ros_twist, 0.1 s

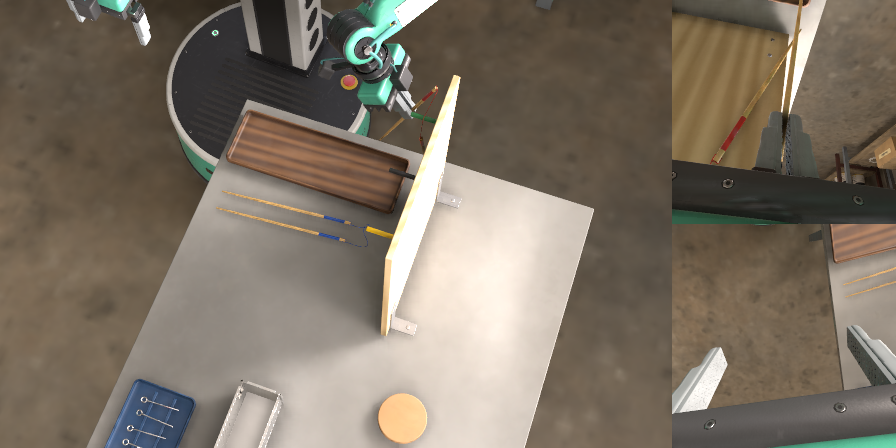R 499 46 423, 0 0 -100, 0 100 0, 110. L 367 530 257, -4 48 -88, -100 -6 1, 5. Camera 1181 790 1759, -34 -18 -92, -40 92 -3

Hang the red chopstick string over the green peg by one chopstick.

right_twist: {linear: {x: 0.000, y: 0.000, z: 0.000}, angular: {x: 0.00, y: 0.00, z: 0.00}}
right_gripper: {position: 0.110}
left_twist: {linear: {x: 0.020, y: 0.062, z: -0.131}, angular: {x: 0.52, y: 0.02, z: -0.01}}
left_gripper: {position: 0.000}
